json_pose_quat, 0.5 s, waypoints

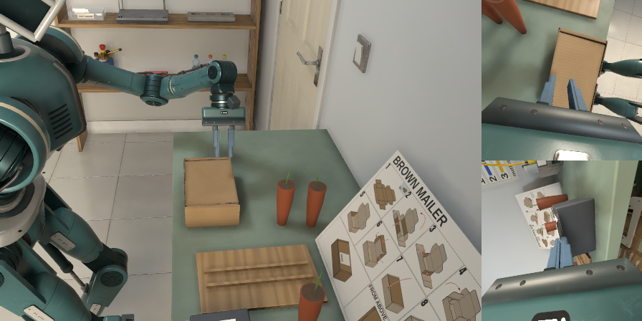R 363 -486 931, 98 6 -16, -16 -1 -99, 0. L 499 26 986, 0 -43 -90, -100 1 0, 24. Base. Camera 381 -936 1609, 14 82 -55, 99 -14 5
{"right": {"position": [0.363, -0.486, 0.931], "rotation": [0.471, -0.557, 0.521, -0.443], "gripper": 0.000}, "left": {"position": [0.499, 0.026, 0.986], "rotation": [0.156, 0.685, -0.694, 0.156], "gripper": 0.024}, "base": [0.000, 0.000, 0.000]}

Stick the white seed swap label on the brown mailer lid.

{"right": {"position": [0.363, -0.486, 0.929], "rotation": [0.469, -0.559, 0.522, -0.442]}, "left": {"position": [0.499, 0.026, 0.987]}}
